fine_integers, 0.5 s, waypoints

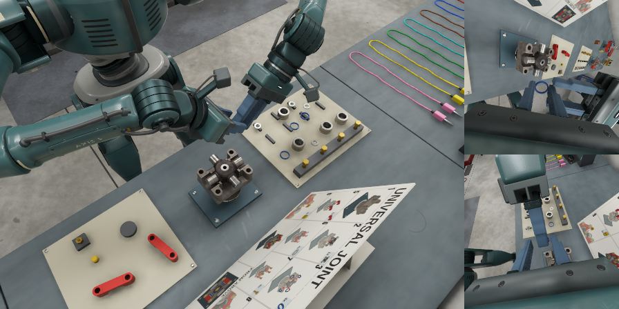R 444 50 222, 1 71 -70, 100 0 2, 36. L 446 73 205, -1 -69 -72, -1 -72 69, 26. Base. Camera 761 -211 716, -43 35 -83, 62 78 1
44351,5050,22199,-17532,-17657,-7500,3625,44615,7267,20476,23767,-151,-52,2582,0,0,0

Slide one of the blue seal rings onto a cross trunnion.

44384,6224,21073,-17550,-17648,-7510,3625,44613,7260,20482,23768,-152,-52,2168,4,1,0
